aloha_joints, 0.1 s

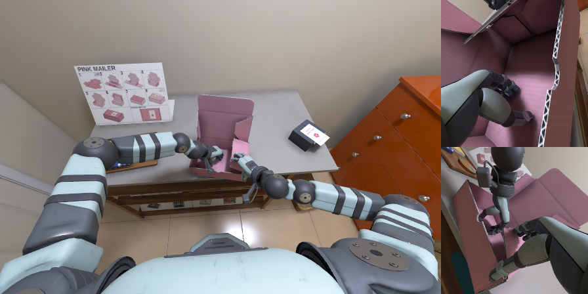R joints 36 60 106 137 -2 54 -113, 409 -100 906, 29 17 -94, 86 38 34, 77, tips 13 -6 104, 17 82 106, 3 87 105, -10 85 102. L joints 81 20 70 87 32 16 -79, 498 -9 816, -4 4 -100, -65 76 5, 40, tips 12 -13 105, 18 -66 105, 3 -66 105, -11 -66 102. Torso joints 775. Base. Head -4 56. Camera 121 -6 1497, 56 -4 -83, -7 -100 0
[1.405, 0.346, 1.214, 1.524, 0.563, 0.281, -1.385, 0.50, 0.012, -0.013, 0.105, 0.018, -0.066, 0.105, 0.003, -0.066, 0.105, -0.011, -0.066, 0.102, 0.631, 1.041, 1.843, 2.386, -0.029, 0.948, -1.964, 0.96, 0.013, -0.006, 0.104, 0.017, 0.082, 0.106, 0.003, 0.087, 0.105, -0.010, 0.085, 0.102, 0.775, 0.000, 0.000, 0.000, -0.070, 0.976]

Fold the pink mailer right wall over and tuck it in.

[1.389, 0.326, 1.198, 1.487, 0.585, 0.263, -1.385, 0.52, 0.012, -0.013, 0.105, 0.018, -0.070, 0.106, 0.003, -0.066, 0.107, -0.011, -0.067, 0.102, 0.586, 0.975, 1.825, 2.361, -0.183, 1.019, -2.121, 0.90, 0.013, -0.004, 0.104, 0.017, 0.080, 0.105, 0.003, 0.082, 0.105, -0.010, 0.080, 0.102, 0.774, 0.000, 0.000, 0.000, -0.069, 0.976]
